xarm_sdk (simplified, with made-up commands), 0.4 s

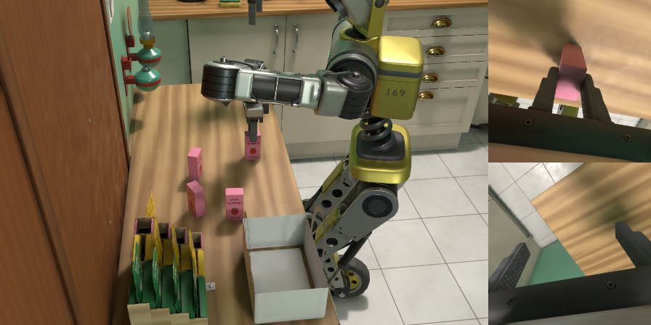R 380 -349 308, 0 0 -100, 0 100 0, 110. L 314 30 83, 0 0 -100, 30 -95 0, 29. Base. Camera 61 1336 949, 17 -79 -59, -98 -21 0
right.set_servo_cartesian([380.1, -349.0, 308.3, -179.9, -0.1, 180.0])
right.set_gripper_position(850)
left.set_servo_cartesian([314.1, 30.3, 83.1, -179.9, 0.0, 17.6])
left.set_gripper_position(224)
base.move(0.0, 0.0, 0.0)

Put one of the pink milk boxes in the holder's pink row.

right.set_servo_cartesian([380.3, -348.8, 308.1, -179.9, -0.1, 180.0])
left.set_servo_cartesian([314.0, 30.8, 89.8, -180.0, 0.0, 17.6])
left.set_gripper_position(201)
base.move(-0.1, 0.0, 0.0)
